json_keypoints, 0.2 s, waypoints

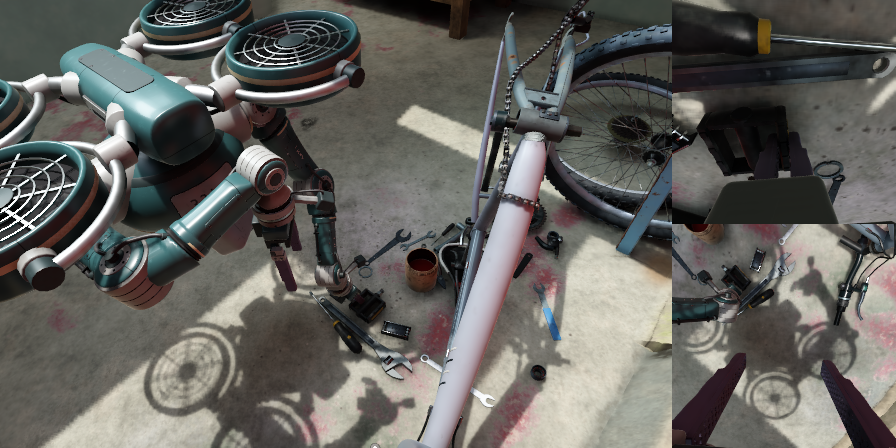R 292 37 484, 0 1 -100, 67 -74 -1, 80. L 210 250 28, 0 37 -93, -100 0 1, 9. Camera 729 -195 1095, -53 42 -73, 71 70 -12
{"right": {"points": [291.9, 35.5, 603.9, 258.5, 74.0, 484.3, 325.7, -0.1, 483.5]}, "left": {"points": [210.5, 204.7, 139.5, 195.3, 249.7, 28.3, 224.7, 249.6, 28.1]}}

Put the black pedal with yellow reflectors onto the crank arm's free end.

{"right": {"points": [292.1, 36.1, 603.9, 258.7, 74.6, 484.3, 325.8, 0.5, 483.5]}, "left": {"points": [207.4, 205.0, 164.4, 196.9, 250.2, 53.2, 217.0, 250.1, 53.1]}}
